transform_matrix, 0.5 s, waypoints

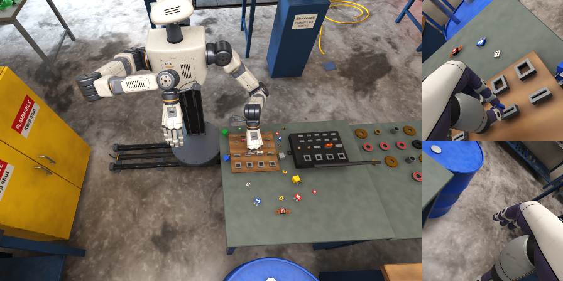R 520 19 1220, 0 0 -100, 100 0 0, 96, tips 15 -12 123, 21 106 124, 4 106 125, -13 107 122, -28 104 102. L 485 337 943, 4 0 -100, -100 -4 -4, 0, tips 15 -39 124, 16 -54 125, 7 -44 64, -10 -41 57, -21 -41 52. Base. Camera 1036 154 2019, -50 -1 -86, 5 100 -4
right matrix: 0.001 1.000 0.000 0.520 1.000 -0.001 0.000 0.019 0.000 0.000 -1.000 1.220; gripper: 0.096; thumb: 0.015 -0.012 0.123; index: 0.021 0.106 0.124; middle: 0.004 0.106 0.125; ring: -0.013 0.107 0.122; little: -0.028 0.104 0.102
left matrix: 0.035 -0.998 0.045 0.485 -0.999 -0.036 -0.002 0.337 0.004 -0.045 -0.999 0.943; gripper: 0.000; thumb: 0.015 -0.039 0.124; index: 0.016 -0.054 0.125; middle: 0.007 -0.044 0.064; ring: -0.010 -0.041 0.057; little: -0.021 -0.041 0.052
base: 0.000 0.000 0.000

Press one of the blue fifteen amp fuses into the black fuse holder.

right matrix: 0.001 1.000 0.000 0.520 1.000 -0.001 0.000 0.020 0.000 0.000 -1.000 1.219
left matrix: 0.048 -0.997 0.054 0.477 -0.999 -0.048 0.001 0.377 0.002 -0.054 -0.999 0.993; thumb: 0.016 -0.051 0.120; index: 0.018 -0.042 0.120; middle: 0.007 -0.045 0.062; ring: -0.011 -0.042 0.056; little: -0.021 -0.041 0.051
base: 0.000 0.001 0.000
